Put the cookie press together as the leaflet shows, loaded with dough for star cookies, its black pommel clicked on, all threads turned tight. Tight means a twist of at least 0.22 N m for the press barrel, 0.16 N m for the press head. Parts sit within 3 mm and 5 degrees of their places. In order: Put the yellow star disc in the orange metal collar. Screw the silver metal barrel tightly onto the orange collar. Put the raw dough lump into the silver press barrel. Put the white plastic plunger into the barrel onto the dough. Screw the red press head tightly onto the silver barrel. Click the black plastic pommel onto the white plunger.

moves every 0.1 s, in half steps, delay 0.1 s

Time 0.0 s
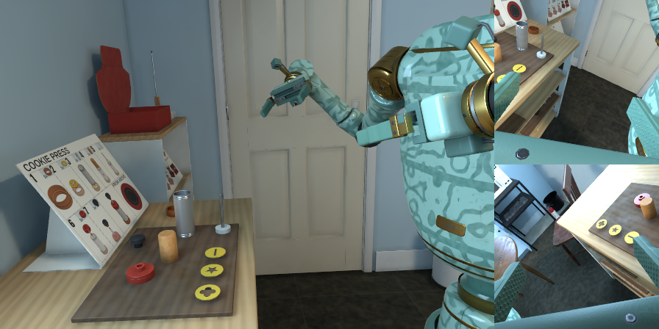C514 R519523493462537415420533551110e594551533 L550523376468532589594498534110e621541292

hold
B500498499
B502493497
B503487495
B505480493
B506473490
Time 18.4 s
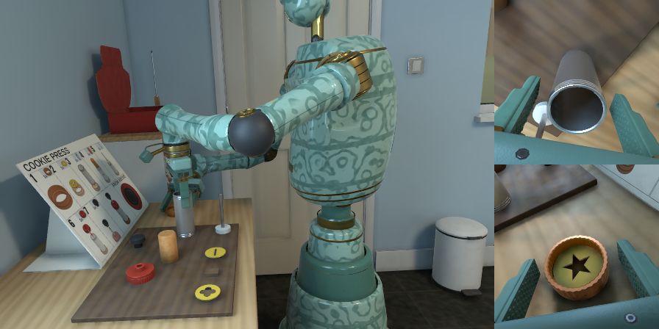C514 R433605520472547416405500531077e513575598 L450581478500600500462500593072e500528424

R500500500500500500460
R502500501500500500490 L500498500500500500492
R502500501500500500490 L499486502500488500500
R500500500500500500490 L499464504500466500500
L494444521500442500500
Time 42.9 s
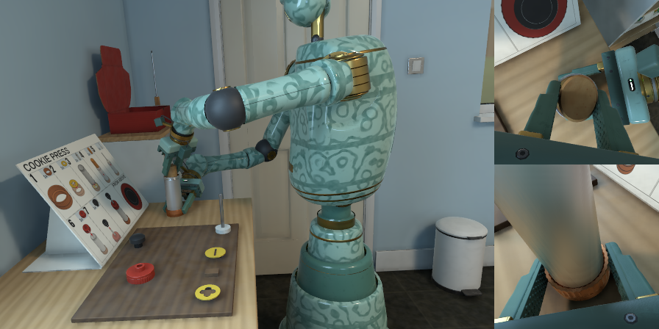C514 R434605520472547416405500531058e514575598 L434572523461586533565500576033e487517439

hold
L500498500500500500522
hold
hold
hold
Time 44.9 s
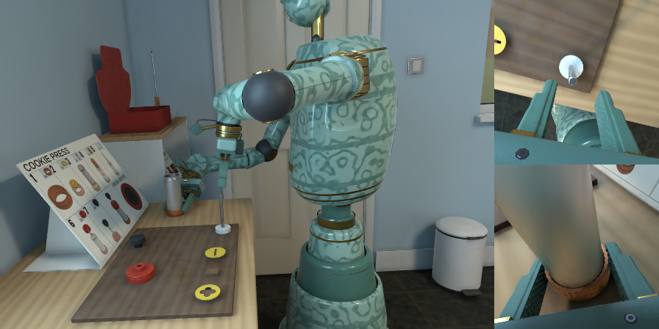C514 R434605520472547416405500531058e514575598 L477571481480598500494499600040e508510410

hold
hold
L494518498
L490538497498498499497
L488544498
L491538498500500500497
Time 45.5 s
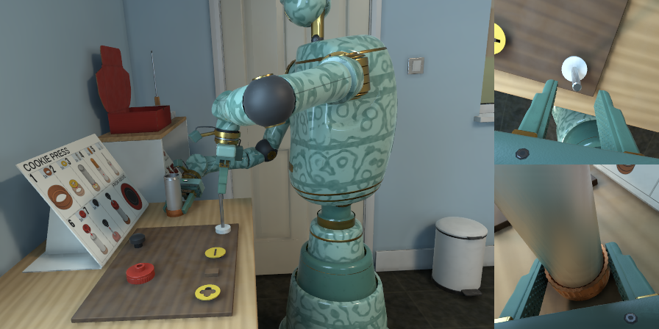C514 R434605520472547416405500531058e514575598 L477575479482598499492500600039e508513411

L496530499
L497520500502500501497
L499510502
L500502500500500500497
hold
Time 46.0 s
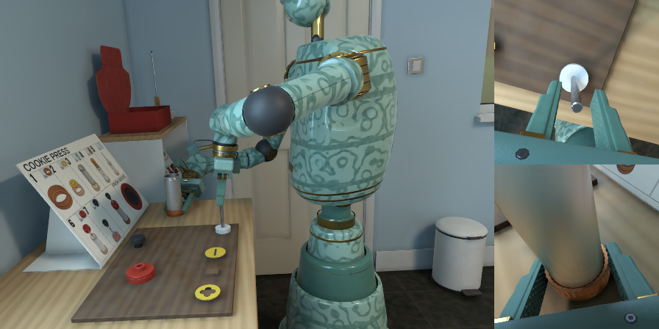C514 R434605520472547416405500531058e514575598 L475583479482598499492500600031e508517411

L500498500500500500497
L500498500499500502480
hold
L502496501
L497474503500502500500
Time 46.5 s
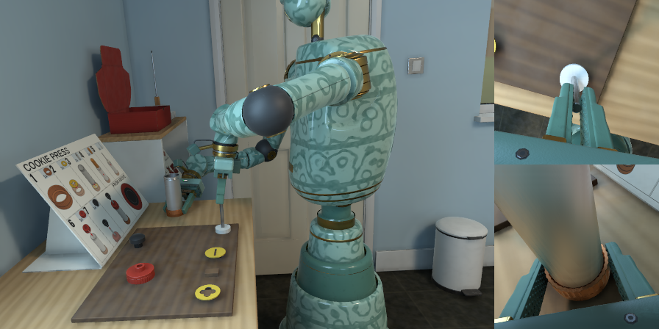C514 R434605520472547416405500531058e514575598 L475583479482598498492500600009e507517412

L488448511501506498497
L468432533502518501506
L450426555502530501500
L436426569500536500500
L428432576500538500500
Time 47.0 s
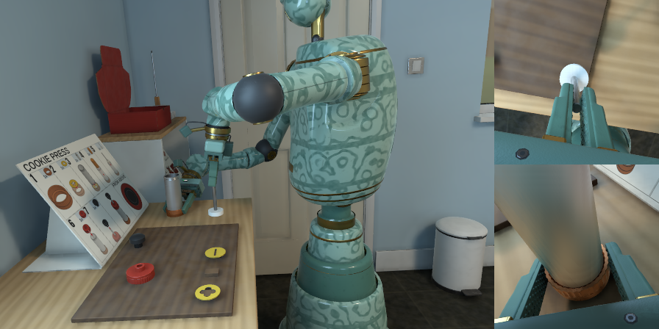C514 R434605520472547416405500531058e514575598 L469570486482598501505500600009e502510416

L426438579502540501500
L426442579503540503500
L422446581503538503500
L420450582502538501500
L427462577500536503500
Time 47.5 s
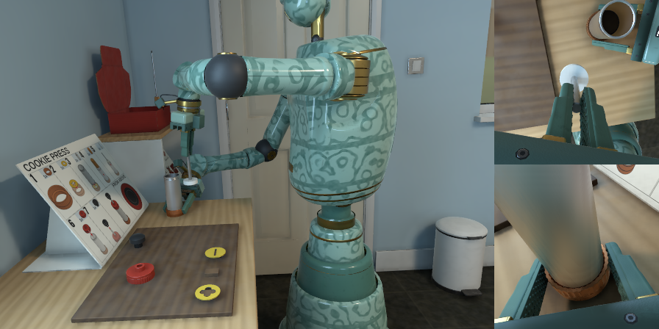C514 R434605520472547416405500531058e514575598 L451555505484599506537500593009e488500436

L435478568502532504500
L451498548502526504500
L472514529500518503500
L488514511502510501500
hold
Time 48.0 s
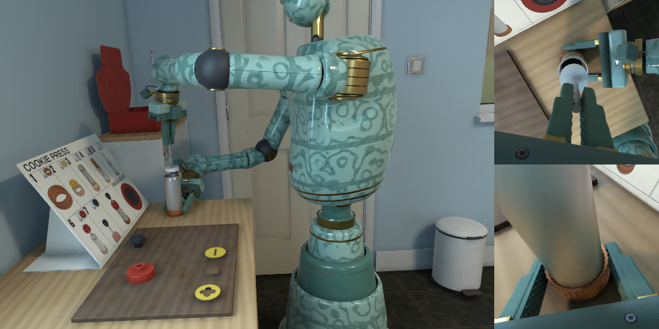C514 R434605520472547416405500531058e514575598 L435549523487598511562500578009e482497455

hold
hold
L498504499
L498508496
L500510497
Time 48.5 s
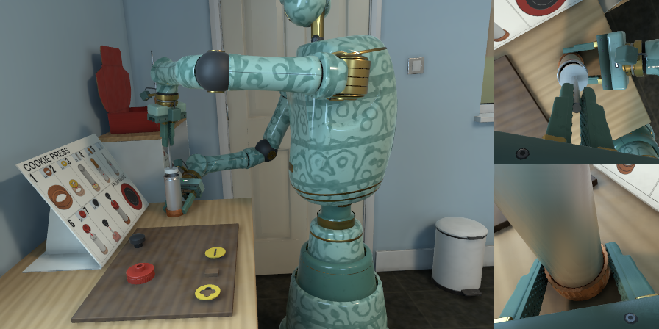C514 R434605520472547416405500531058e514575598 L434550523487598512565500576009e481498455

L501512498
L502522501
L502532501
L502542501
L502546501
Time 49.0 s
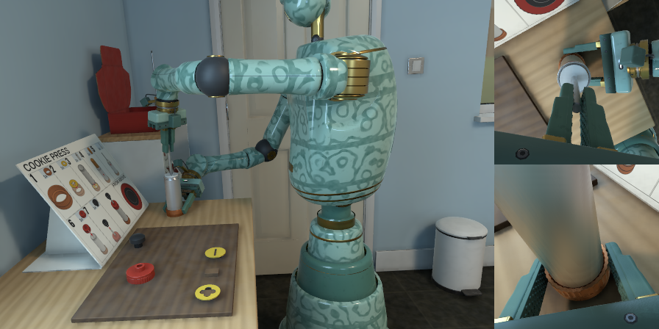C514 R434605520472547416405500531058e514575598 L434556523487598512565499576009e481501455

L502540501
L502528501
L500514500
hold
hold
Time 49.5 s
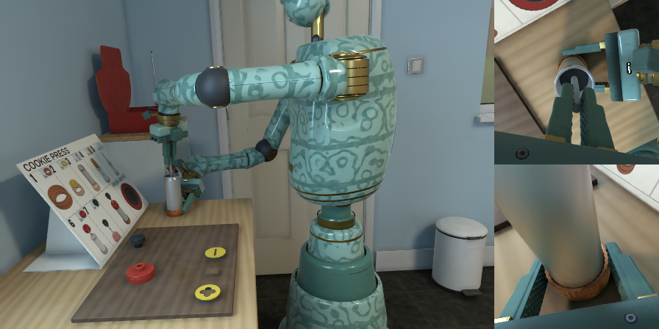C514 R434605520472547416405500531058e514575598 L434565524487598512565499576009e481507455

L502500501499500502521
hold
hold
L501498498
L501494498
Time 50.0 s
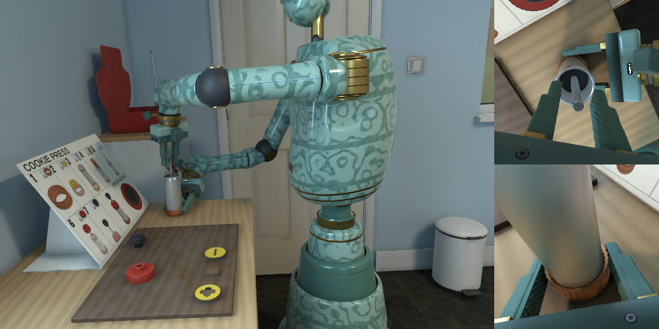C514 R434605520472547416405500531058e514575598 L434565524486598511565500576030e481506455

L501468496
L501446483500498497500
L502462440498496496500
L505498396497494495500
L505522373497492495500
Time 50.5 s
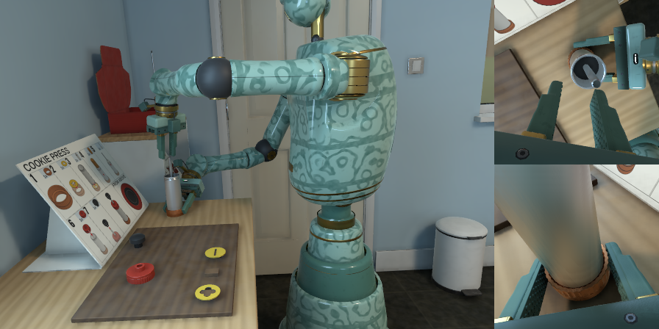C514 R434605520472547416405500531058e513575598 L434558515487599510563500578030e482502451

L505534370497492495540
L505540373497492495540
L505542373494492495530
L504544377494492495500
L504544377497490495500
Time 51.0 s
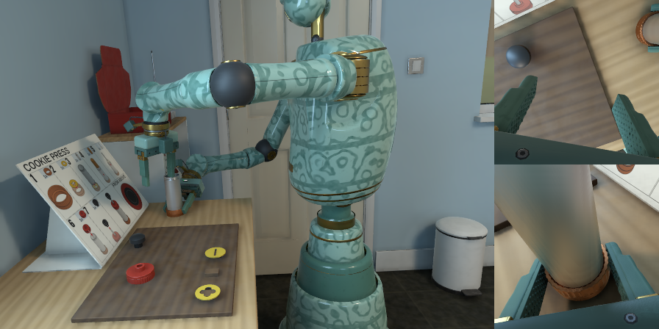C514 R434605520472547416405500531058e514575598 L435567483491599507558500582078e492505428

L503544376497490495500
L503544376497492495500
L501542375495492493500
L501542375494492495500
L500540379495492496500
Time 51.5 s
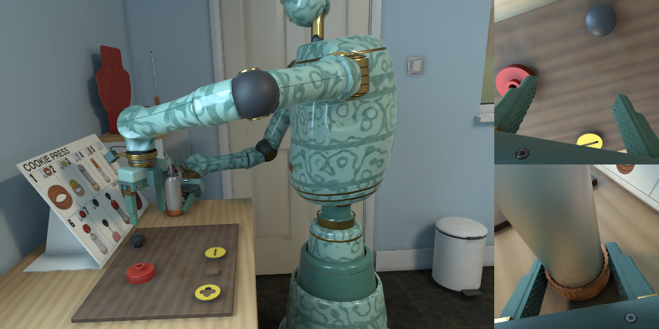C514 R434605520472547416405500531058e514575598 L435580446497600503550499586078e501509416

L500538392495492496500
L502542424497494497500
L500544462497496497500
L500528484
L500508497
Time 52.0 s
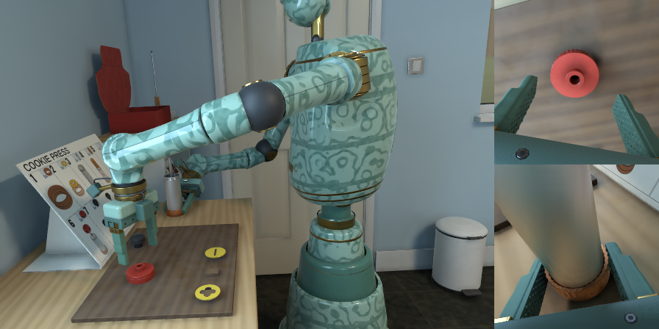C514 R434605520472547416405500531058e514575598 L434591426500600500545499589078e504515414

hold
hold
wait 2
L499498502
hold
hold
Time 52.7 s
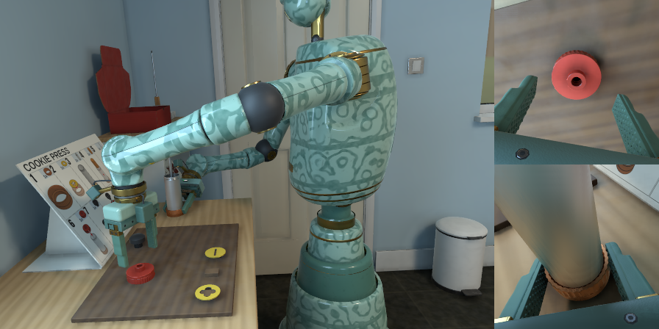C514 R434605520472547416405500531058e514575598 L434591426500600500545500589078e504515415

hold
L497520500
L496538502
L497544500
L498538499
L502530501
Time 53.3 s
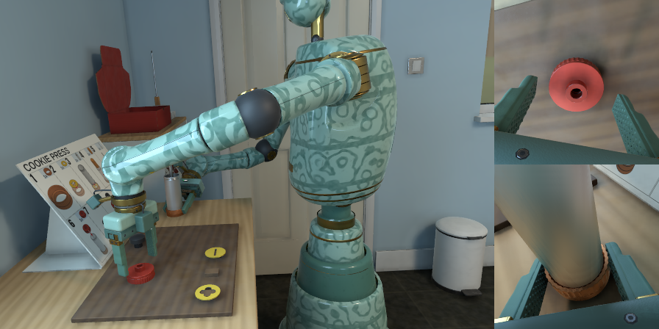C514 R434605520472547416405500531058e514575598 L433597426500600500545500589078e502519417

L502520501
L500510500
hold
hold
hold
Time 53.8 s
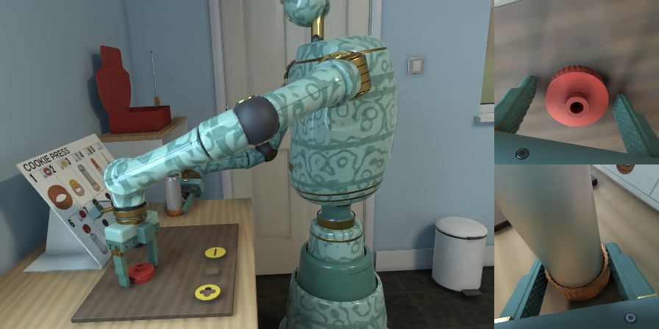C514 R434605520472547416405500531058e514575598 L433603426500600500546500589078e501522419

hold
L501500498500500500477
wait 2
L502498501500500500495
L500494503500496500500
L499472507500478500500
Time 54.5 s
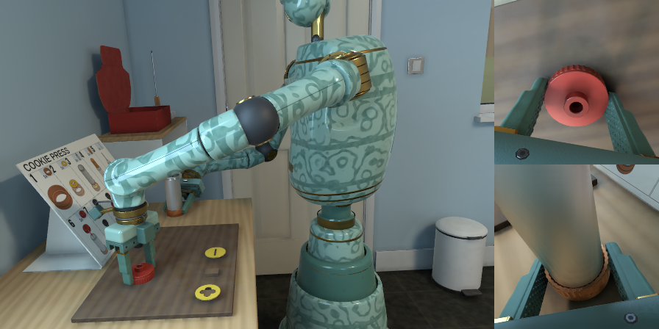C514 R434605520472547416405500531058e514575598 L433603426500600500546500589058e501522419

L498446519500458500500
L498430550500438500500
L496424581501422498500
L495424601501414498500
L494428609500412497500
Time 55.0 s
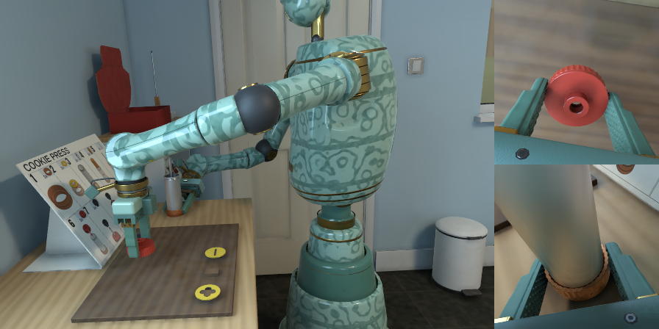C514 R434605520472547416405500531058e514575598 L433591433499600500510500599058e501515417

L495432611500412497500
L493436613501410498500
L492438615501410498500
L492444615501412498500
L492444617500412497500
